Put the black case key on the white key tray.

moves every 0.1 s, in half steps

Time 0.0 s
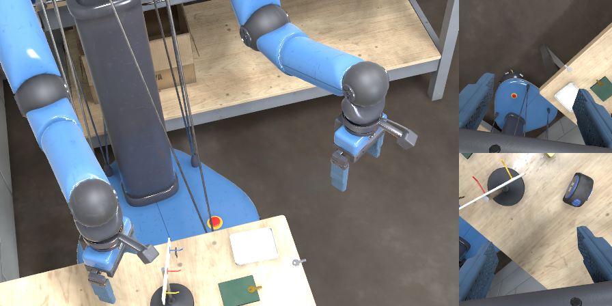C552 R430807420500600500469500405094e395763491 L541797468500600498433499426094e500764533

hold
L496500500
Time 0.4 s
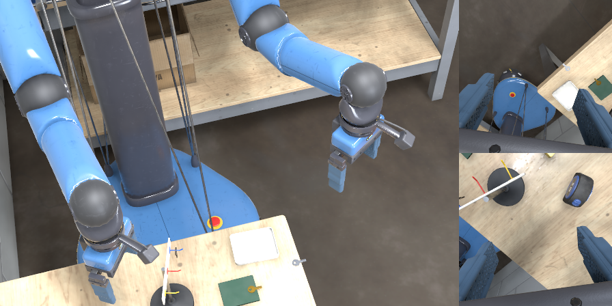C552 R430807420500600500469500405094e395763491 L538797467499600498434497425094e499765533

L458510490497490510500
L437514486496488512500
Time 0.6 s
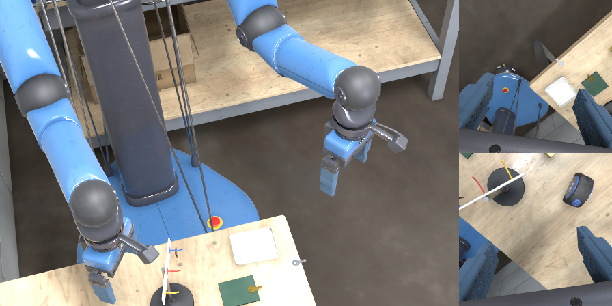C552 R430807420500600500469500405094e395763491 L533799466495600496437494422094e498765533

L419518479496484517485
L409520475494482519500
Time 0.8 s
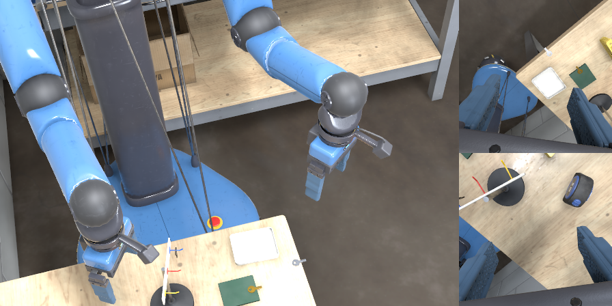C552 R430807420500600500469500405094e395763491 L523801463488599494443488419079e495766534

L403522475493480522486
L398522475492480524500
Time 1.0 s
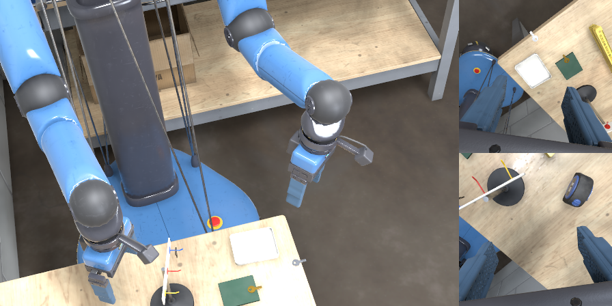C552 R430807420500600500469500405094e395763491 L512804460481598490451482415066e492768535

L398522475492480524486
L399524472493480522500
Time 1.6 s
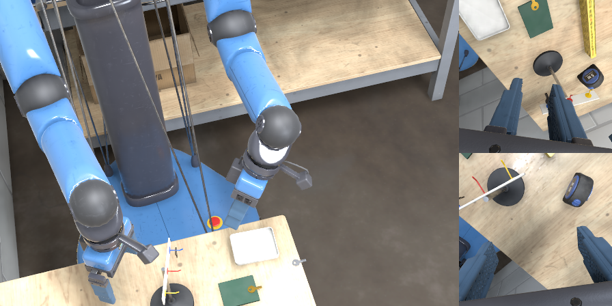C552 R430807420500600500469500405094e395763491 L479812450460589476478465409032e483772541

L411526474493480520500
L425524477494484517500
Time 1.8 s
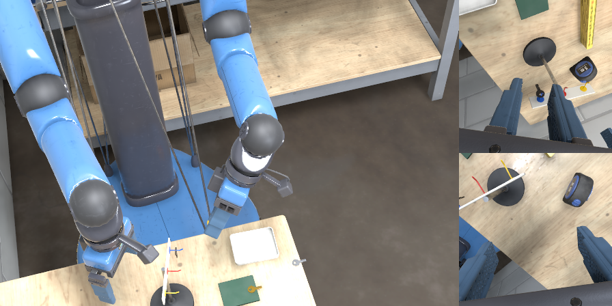C552 R430807420500600500469500405094e395763491 L472814448457586472485463408032e480772542

L442522482495488515500
L458518486495490510500
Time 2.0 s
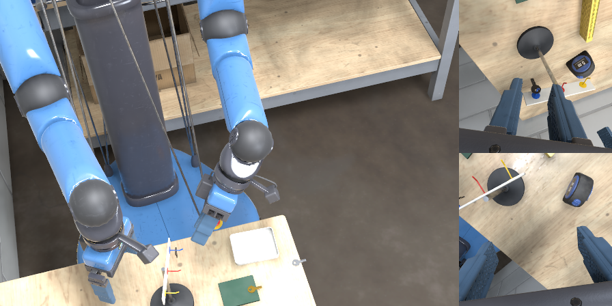C552 R430807420500600500469500405094e395763491 L464817446453582468493460408032e479773543

L475514490497494508500
L490508495
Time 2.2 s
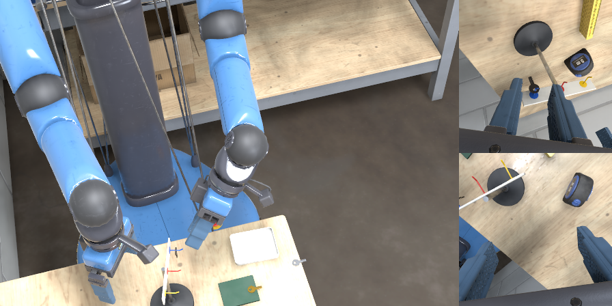C552 R430807420500600500469500405094e395763491 L462819445452581466496460409032e478773544

L497502497500498500500
hold
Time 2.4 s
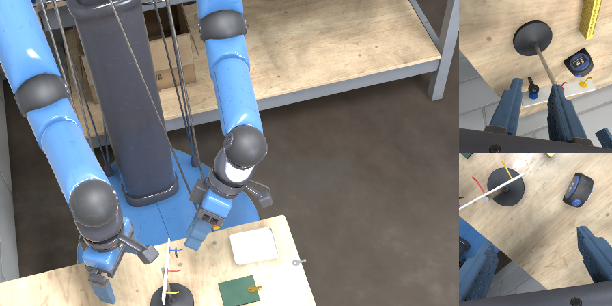C552 R430807420500600500469500405094e395763491 L461819445452581466496460409032e478773544

hold
hold
L496504500
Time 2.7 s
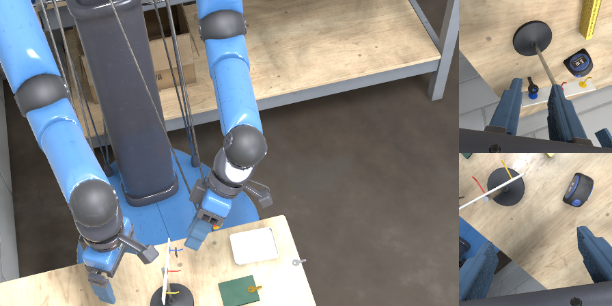C552 R430807420500600500469500405094e395763491 L461819444452581466496460409032e478773544

L490508497500500500497
L485516493
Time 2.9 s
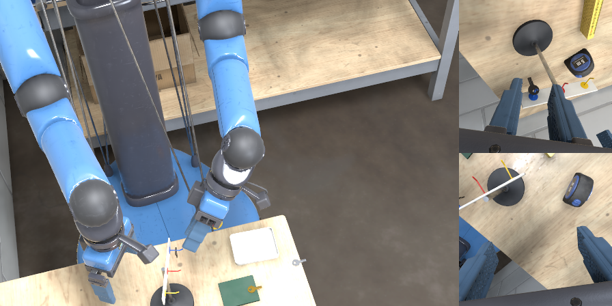C552 R430807420500600500469500405094e395763491 L460820444452581466496460409032e478773543

L479522491
L480522493
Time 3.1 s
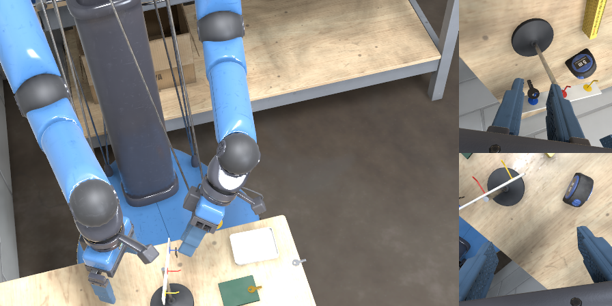C552 R430807420500600500469500405094e395763491 L458823443452581466496460409029e477773542

L485520493498500501497
L490516495
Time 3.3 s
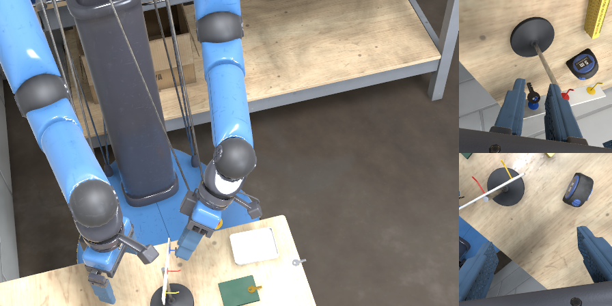C552 R430807420500600500469500405094e395763491 L456825442452581466496459409026e477772542

L492510497500500500500
L495504498
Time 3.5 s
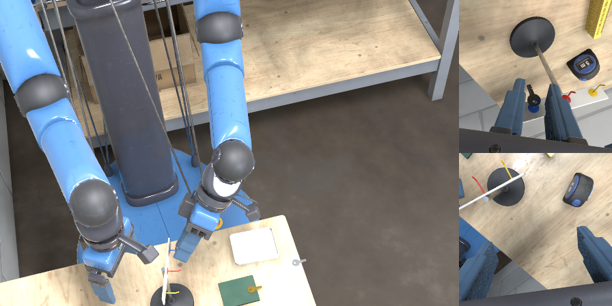C552 R430807420500600500469500405094e395763491 L455826442452581466496459409026e476772541

L497502499
hold
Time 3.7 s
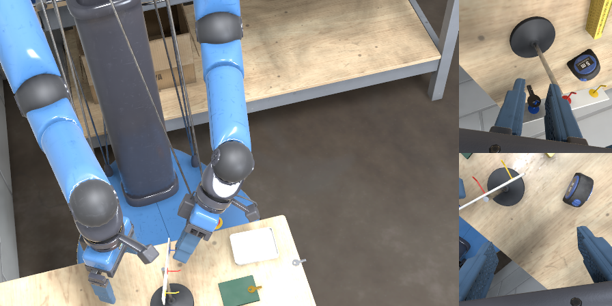C552 R430807420500600500469500405094e395763491 L455827441452581466496459409026e476772541

L500500500
L500500500500500500497
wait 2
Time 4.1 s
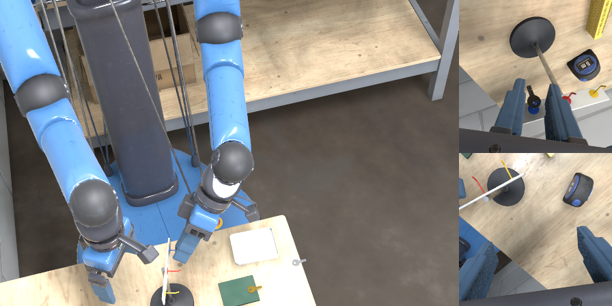C552 R430807420500600500469500405094e395763491 L455827441452581466496459409026e476772541

hold
L500500500500500500497
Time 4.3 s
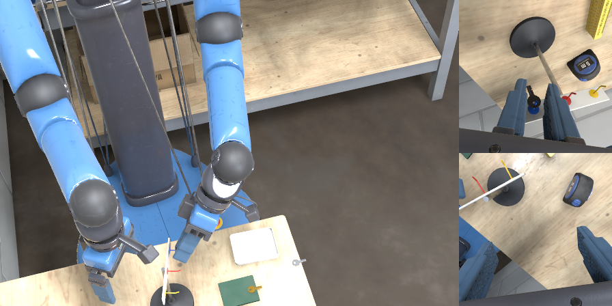C552 R430807420500600500469500405094e395763491 L455827441452581466496459409023e476772541

hold
L500498500500500500497
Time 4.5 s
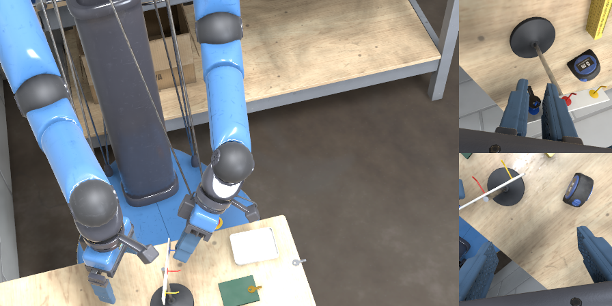C552 R430807420500600500469500405094e395763491 L455827441452581466496460409020e476772541

hold
L500498500500500500497
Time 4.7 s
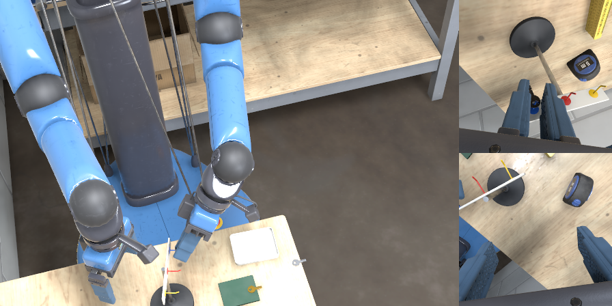C552 R430807420500600500469500405094e395763491 L455827441452581466496460409017e476772541

hold
L500500500500500500497
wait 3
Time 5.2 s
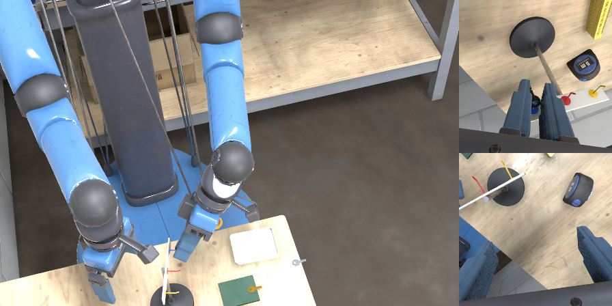C552 R430807420500600500469500405094e395763491 L455827441452581466496460409015e476772541

L503498501
L507498502
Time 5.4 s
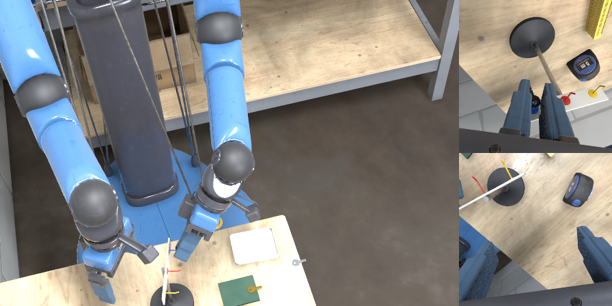C552 R430807420500600500469500405094e395763491 L455826441452581466496460409015e476772541

L509498501
L511498500
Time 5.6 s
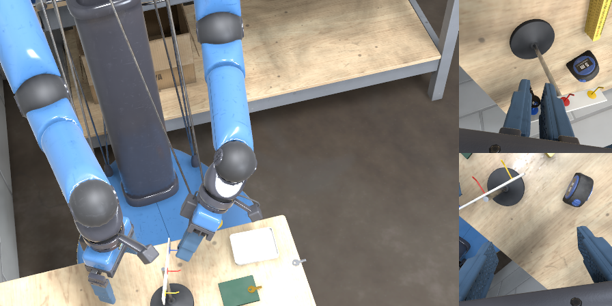C552 R430807420500600500469500405094e395763491 L456826441452581466496460409015e477772541

L511494500
L509494501
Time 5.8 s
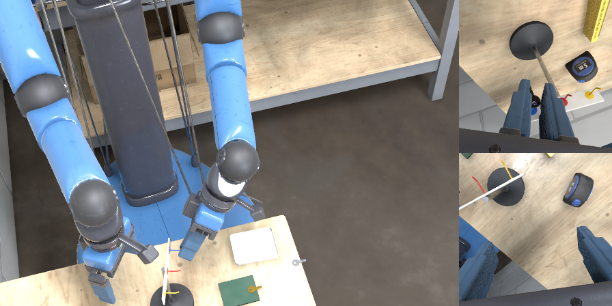C552 R430807420500600500469500405094e395763491 L458826441452581466496459409015e477772541

L506494500
L508492499
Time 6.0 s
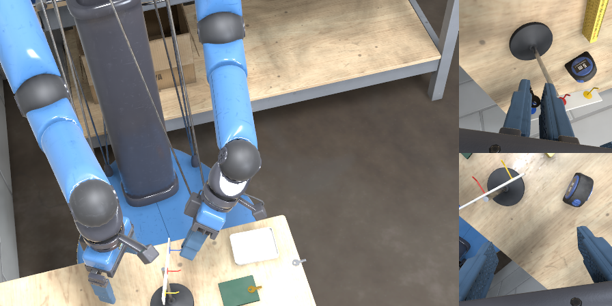C552 R430807420500600500469500405094e395763491 L458825441452581466496460409015e477772541

L513490499499502496500
L516492502496506491500
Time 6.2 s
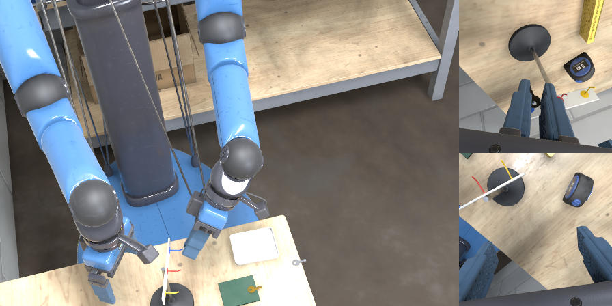C552 R430807420500600500469500405094e395763491 L460824441453582466494459409015e478772541

L525498510495510482500
L534502515493514475500
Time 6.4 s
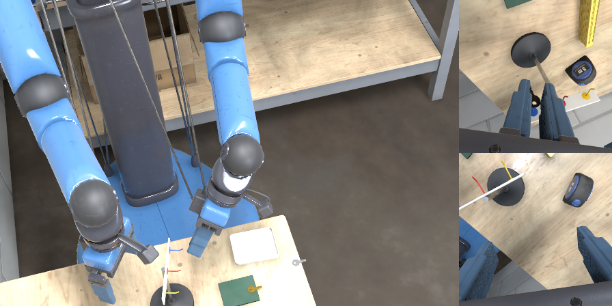C552 R430807420500600500469500405094e395763491 L463824443458584466487458410015e478772541

L537508518491518471500
L536514521491518471500
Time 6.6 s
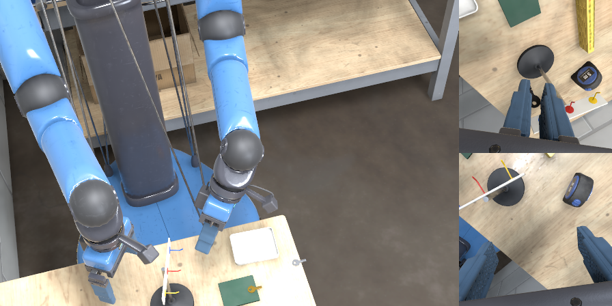C552 R430807420500600500469500405094e395763491 L467825445466588466476457413015e477773543

L533516519491518471500
L531516520490518469500
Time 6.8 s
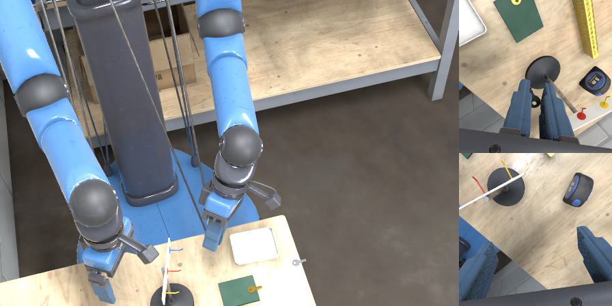C552 R430807420500600500469500405094e395763491 L471827447473590465465457417015e477774546

L531518520490518469500
L531520520489516472500
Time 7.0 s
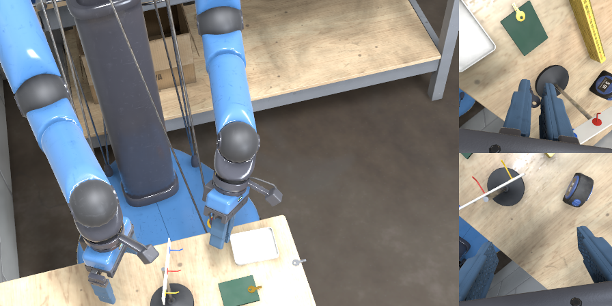C552 R430807420500600500469500405094e395763491 L475829449481591463455459421015e476775549

L529520521489516472500
L527522520490518469500
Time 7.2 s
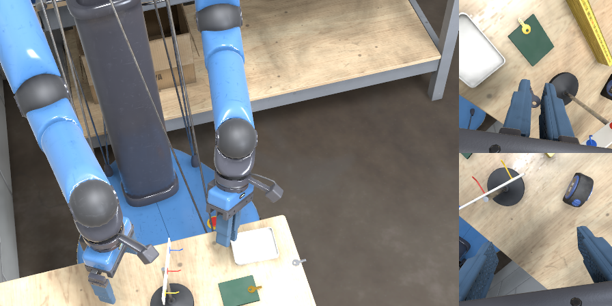C552 R430807420500600500469500405094e395763491 L478832452489591461445461426015e476776553

L527522520490518469500
L527522520491518471500
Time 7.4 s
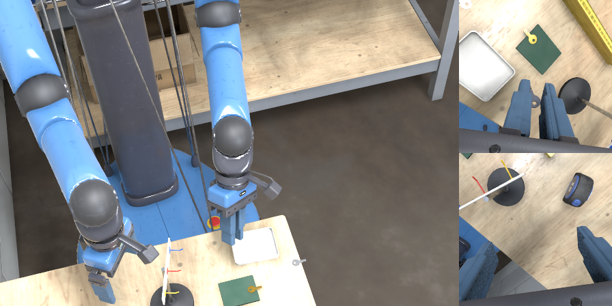C552 R430807420500600500469500405094e395763491 L481834454497591458436466431015e475777557

L527524520491516471500
L524526519490516469500
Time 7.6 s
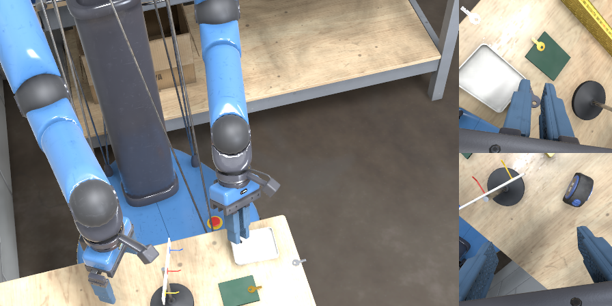C552 R430807420500600500469500405094e395763491 L484837456504589455428472437015e475777561

L524528519490518469500
L522528519489518472500
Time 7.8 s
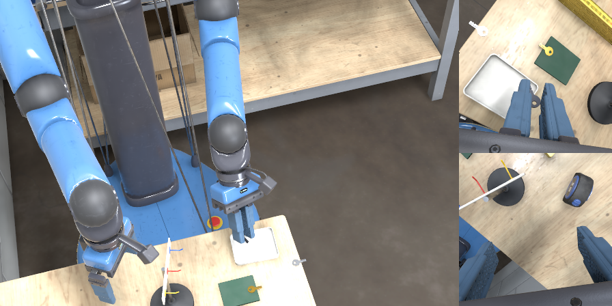C552 R430807420500600500469500405094e395763491 L486840458511587452421478443015e474778564

L522530517489516472500
L519532516490516469500
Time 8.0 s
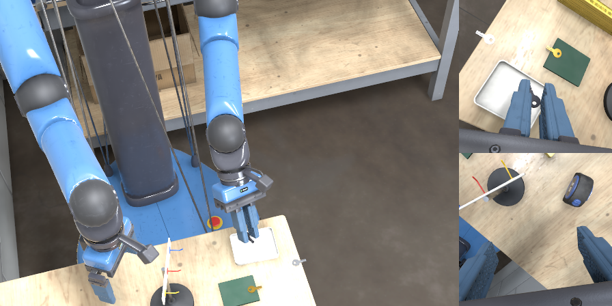C552 R430807420500600500469500405094e395763491 L489844460517583447415486449015e474778568

L516534513491516471500
L511532511490516474500
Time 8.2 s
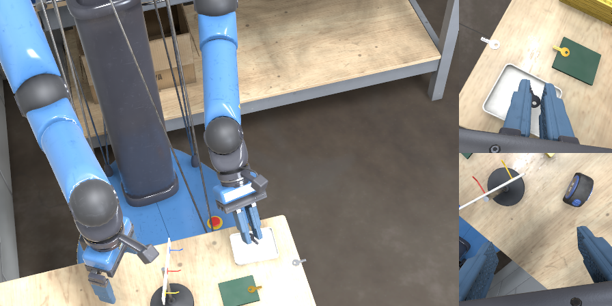C552 R430807420500600500469500405094e395763491 L490847461523579444411493455015e474778570

L505526507492512479500
L501516504495508487500
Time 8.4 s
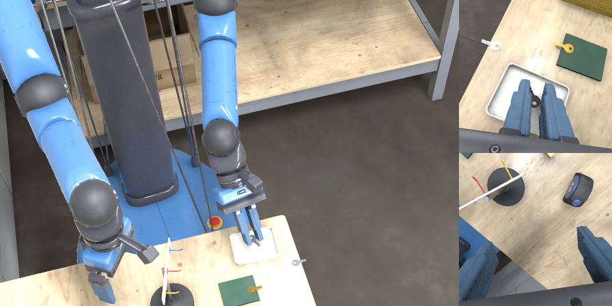C552 R430807420500600500469500405094e395763491 L491850462526576440409499459015e474778572

L500508500
hold
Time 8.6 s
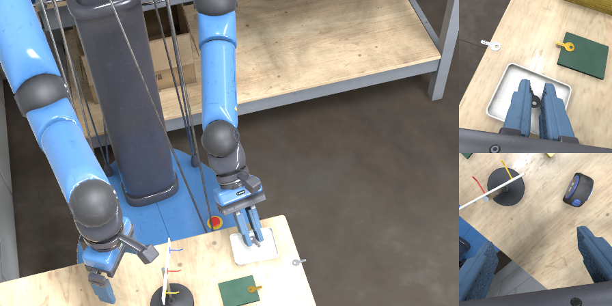C552 R430807420500600500469500405094e395763491 L491851462526575440408500460015e474778572

L500498500500500500500
hold
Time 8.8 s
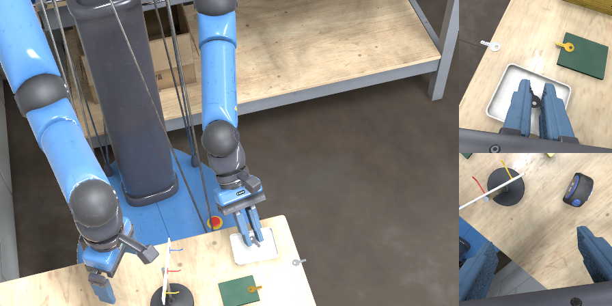C552 R430807420500600500469500405094e395763491 L491851462526575440408500460015e474778572

L500500500
L500506500
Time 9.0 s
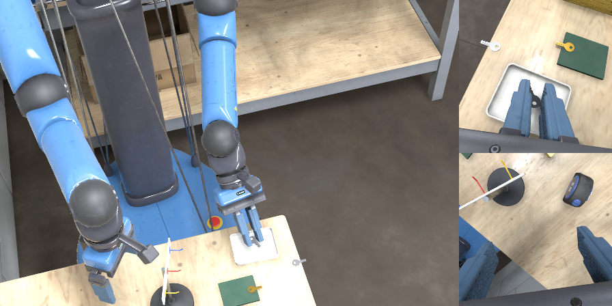C552 R430807420500600500469500405094e395763491 L491851462526576440408500460015e474778572

L500512500
L500518500
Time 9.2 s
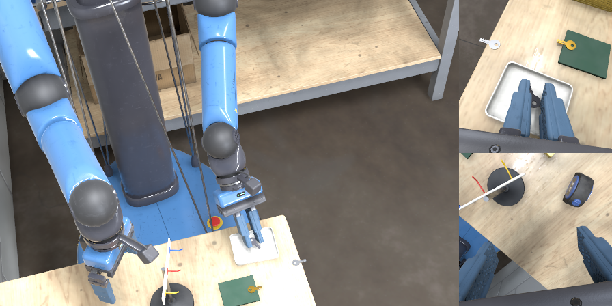C552 R430807420500600500469500405094e395763491 L491853462526576440408500460015e474778571

L500518500
L500514500
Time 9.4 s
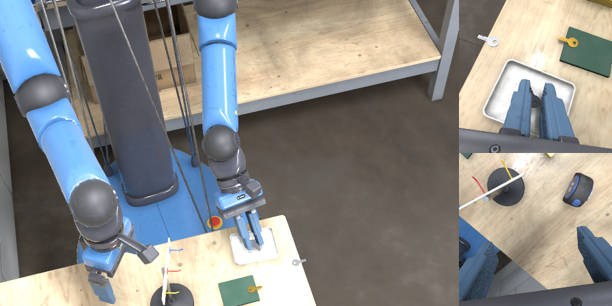C552 R430807420500600500469500405094e395763491 L491855461526575440408500460015e474778570

L501510502
hold
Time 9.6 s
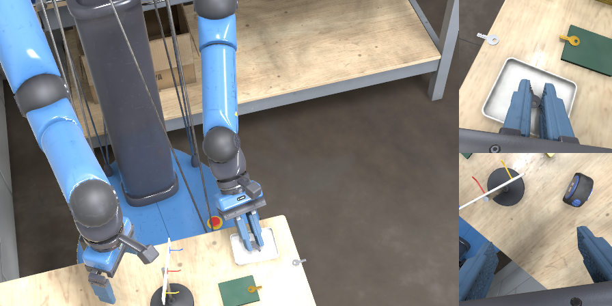C552 R430807420500600500469500405094e395763491 L491855462526575440408500460015e474778570

hold
L498500501
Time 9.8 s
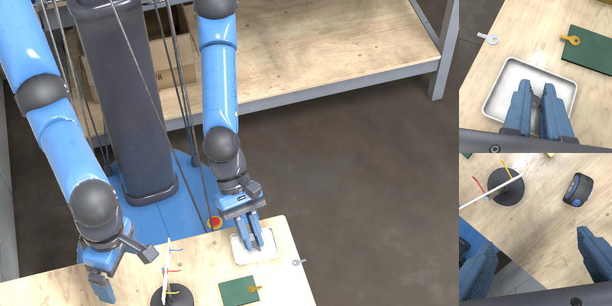C552 R430807420500600500469500405094e395763491 L491856462526575440408500460015e474778570

hold
L500500500500500500513
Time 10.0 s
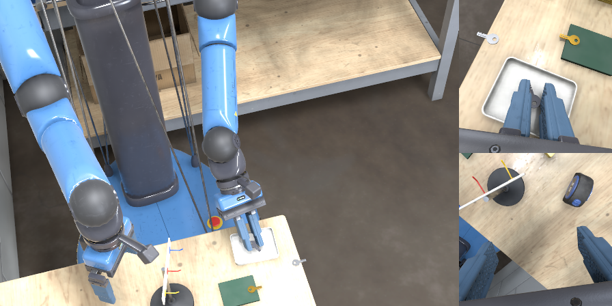C552 R430807420500600500469500405094e395763491 L491856462526575440408500460015e474778570

hold
hold
hold
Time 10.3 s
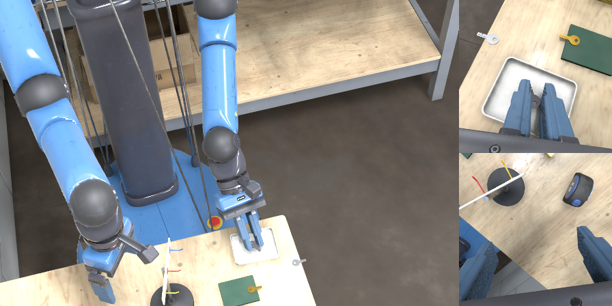C552 R430807420500600500469500405094e395763491 L491856462526575440408500460018e474778570

hold
hold
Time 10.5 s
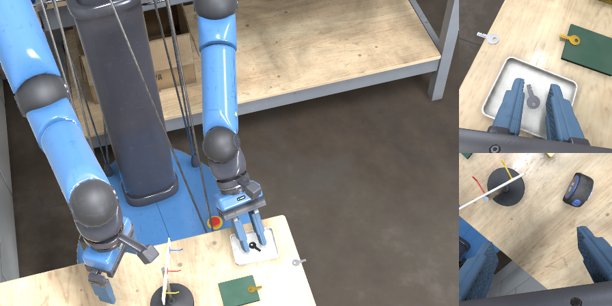C552 R430807420500600500469500405094e395763491 L491856462526575440408500460028e474778570

L500498500
L500490500
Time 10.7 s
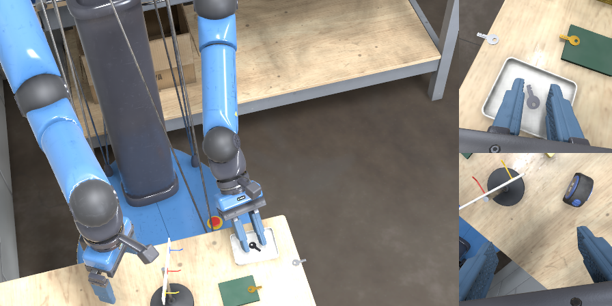C552 R430807420500600500469500405094e395763491 L491856462526575440408500460028e474778570

L499480503
L498464505
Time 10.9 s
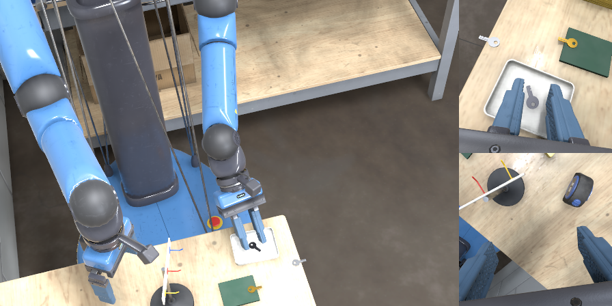C552 R430807420500600500469500405094e395763491 L491853462526576440408500460028e474778571

L497448508
L493432515
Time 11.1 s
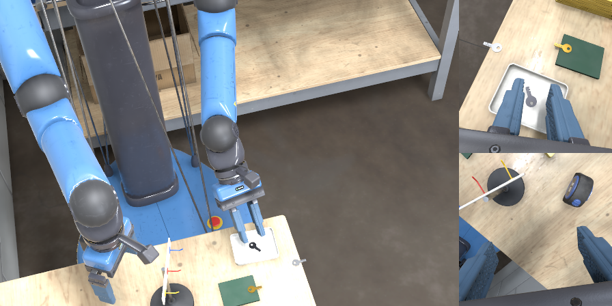C552 R430807420500600500469500405094e395763491 L490846463526576440408500460028e474778574

L490424523
L488430526
